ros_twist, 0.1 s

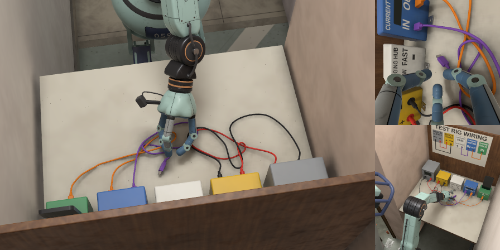R 555 -56 48, 72 -25 -65, -54 40 -74, 23, tips 0 -20 146, 17 10 147, -17 10 147. Base. Camera 1126 -98 1328, -44 6 -90, 16 99 -1

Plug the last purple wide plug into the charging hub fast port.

twist: {linear: {x: 0.022, y: -0.028, z: -0.022}, angular: {x: -0.39, y: 0.23, z: 0.35}}
gripper: {position: 0.024}
thumb: {thumb_x: 0.000, thumb_y: 0.000, thumb_z: 0.000}
index: {index_x: 0.000, index_y: 0.000, index_z: 0.000}
middle: {middle_x: 0.000, middle_y: 0.000, middle_z: 0.000}
cmd_vel: {linear: {x: 0.000, y: 0.000}, angular: {z: 0.00}}
